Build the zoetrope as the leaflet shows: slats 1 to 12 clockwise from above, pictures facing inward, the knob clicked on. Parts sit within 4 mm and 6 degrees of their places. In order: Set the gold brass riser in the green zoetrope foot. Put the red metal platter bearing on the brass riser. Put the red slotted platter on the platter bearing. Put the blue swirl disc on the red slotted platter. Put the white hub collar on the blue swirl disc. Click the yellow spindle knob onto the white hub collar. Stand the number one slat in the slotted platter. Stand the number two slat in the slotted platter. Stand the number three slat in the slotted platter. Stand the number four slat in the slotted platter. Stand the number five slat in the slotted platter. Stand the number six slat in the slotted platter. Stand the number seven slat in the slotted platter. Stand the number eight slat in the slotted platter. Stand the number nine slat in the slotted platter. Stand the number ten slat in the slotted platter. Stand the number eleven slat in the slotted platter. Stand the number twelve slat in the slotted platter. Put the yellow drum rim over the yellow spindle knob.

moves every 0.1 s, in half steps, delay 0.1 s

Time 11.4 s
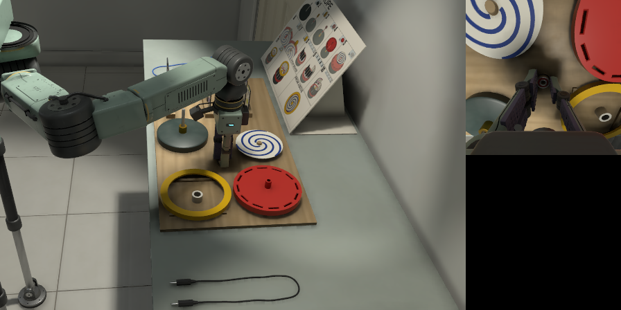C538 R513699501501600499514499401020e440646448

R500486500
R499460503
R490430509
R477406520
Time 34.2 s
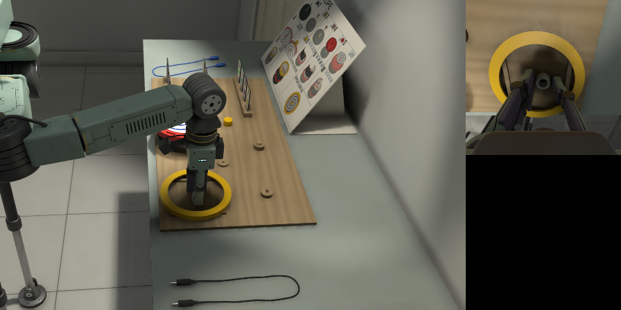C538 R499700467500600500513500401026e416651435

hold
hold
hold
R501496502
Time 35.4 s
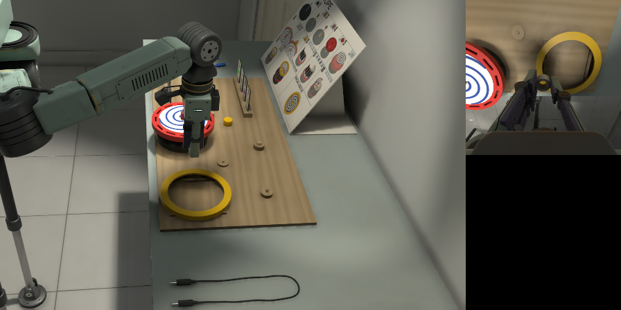C538 R494679491500600499513499401022e423636441

R474486633
R475488624
R481494603
R486500574
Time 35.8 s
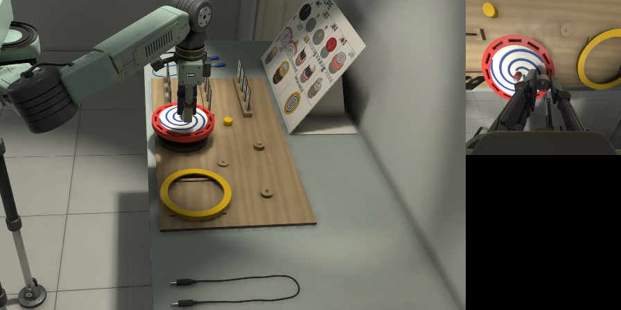C538 R489675518500600499513499401022e434630450

R494508538
R498512513
R500510500
hold
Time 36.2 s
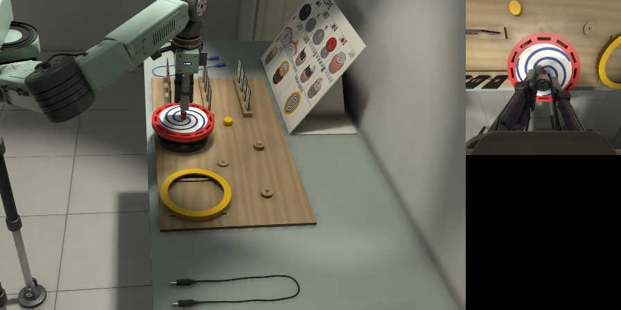C538 R488677525500600500513500401022e437630451

hold
hold
R499508503489500497500
R497516505478500497500e523482526
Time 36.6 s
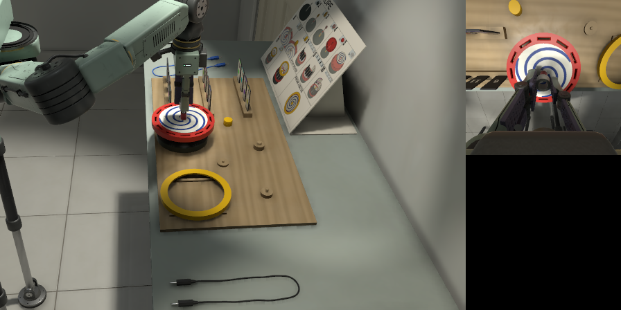C538 R488678525500600497513497401022e437629452

R498518507476500497500e530490528
R501512502482500497500e525502517
R501506497e513506506
R501502496
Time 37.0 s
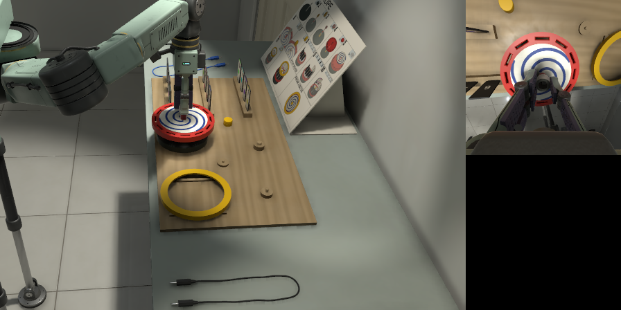C538 R487680525502599484513484402022e442628456

R500502494509500501500
R500502494518500503500
R501502496522500503500
R501504497520500502500
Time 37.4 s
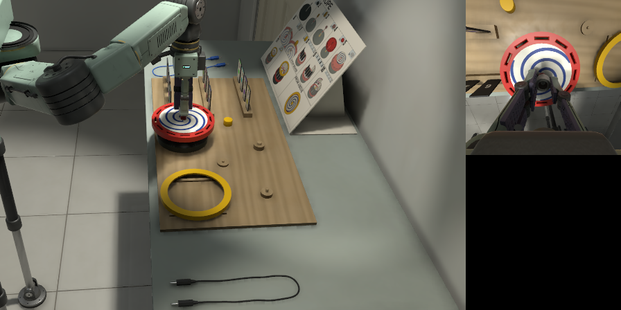C538 R487681524501600495513495401022e440633452

hold
R500502500504500501500
hold
hold
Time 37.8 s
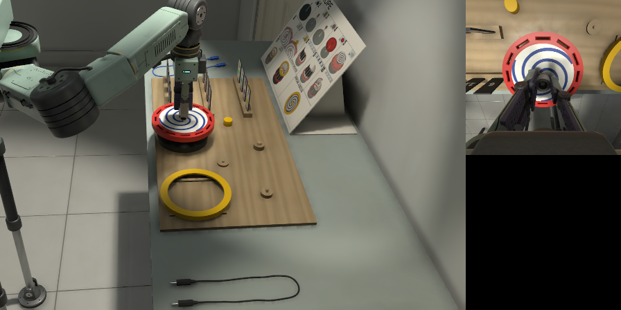C538 R488681524500600500513500401022e438636450

R500510500
R500520500
R500522500
R500516500
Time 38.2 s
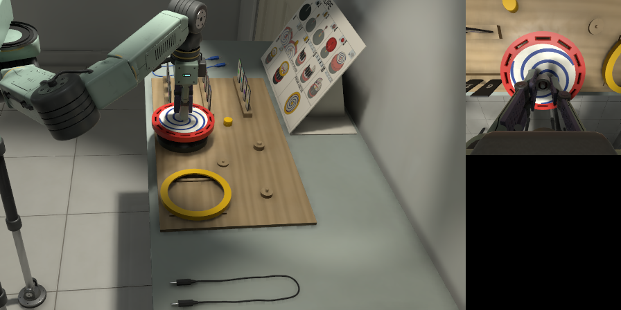C538 R488684524500600500513500401022e439637449

hold
hold
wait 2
R500502500500500500510
R500502500500500500507
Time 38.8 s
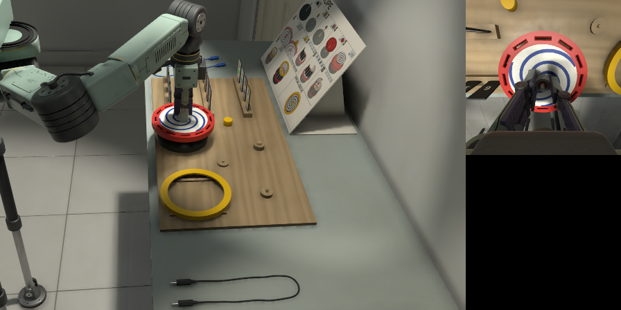C538 R488685524500600500513500401022e439638449

hold
hold
R500486500500500500515
R500464500
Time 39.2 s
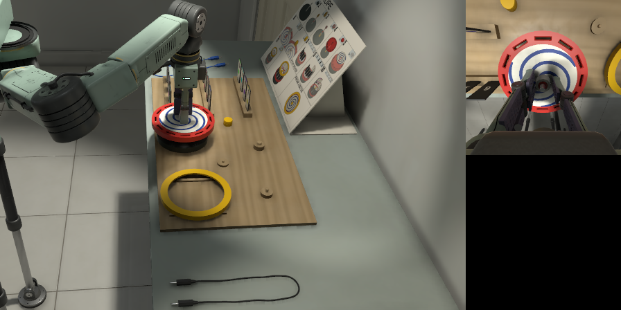C538 R488685524500600500513500401030e439638449

R503452503
R509458508
R527476518500502500500
R556494534500506500500
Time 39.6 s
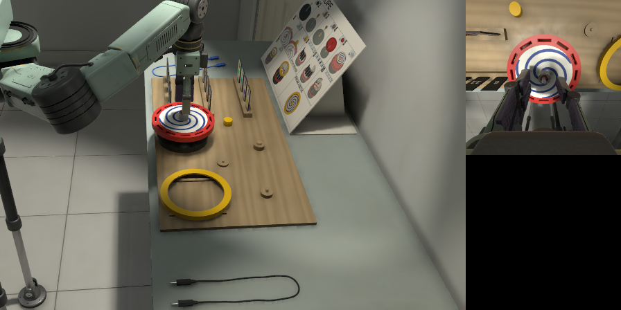C538 R490676526500600500513500401044e441634452

R579512550500508500500
R594526562500508500500
R593540560499508498500
R583556553499508498500
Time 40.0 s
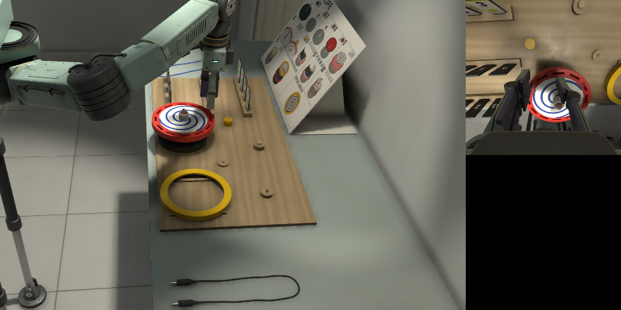C538 R508681537499600500507500400044e455635466

R563566538499506498500
R535562522
R516544510e508514504
R503522503
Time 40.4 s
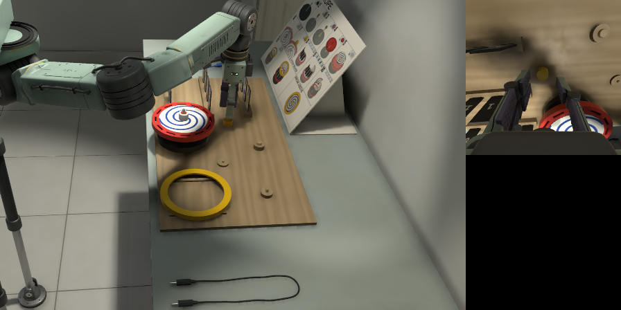C538 R517693543499600499504499400044e462640472

R500506500
hold
hold
hold
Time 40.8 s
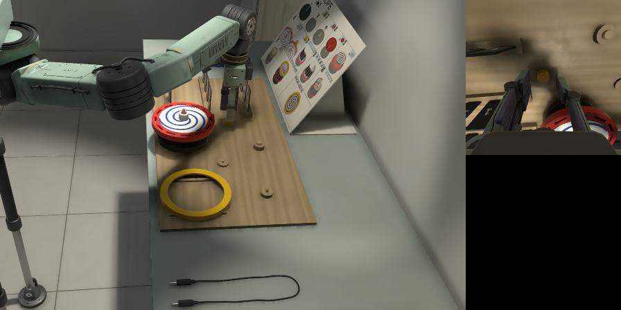C538 R517693543500600500505500400044e462640472

R500512500500500500489
R502524499
R501530497
R500526500500500500473
R500516500
